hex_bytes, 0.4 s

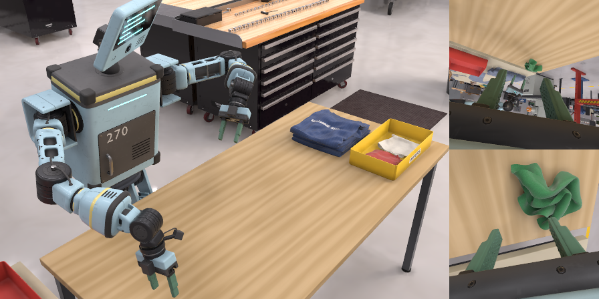R -192 993 920, 16 98 -15, 79 -22 -57, 70. L -5 840 1505, -27 67 -69, 93 0 -36, 51. Base. Camera 1138, -1 51 86, 100 2 0

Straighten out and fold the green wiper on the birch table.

773891941838817A2A5E28008008008008008008A6800800800
